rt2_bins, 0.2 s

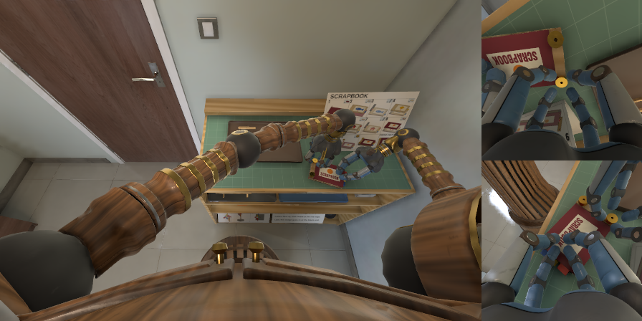R 473 -497 43, -26 72 -65, 82 -19 -54, 17, tips 0 -18 179, 18 -1 179, 0 18 179, -18 0 179. L 558 -391 46, 0 0 -100, -30 95 0, 35, tips 0 27 179, 27 0 179, 0 -27 179, -27 0 179. Base. Camera 101 -7 849, 50 -1 -87, -3 -100 0

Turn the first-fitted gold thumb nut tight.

0 128 128 128 128 128 128 220 128 128 128 128 128 128 128 128 128 128 128 128 128 128 127 128 128 202 209 128 128 128 128 128 128 128 128 128 128 128 128 128 128 128
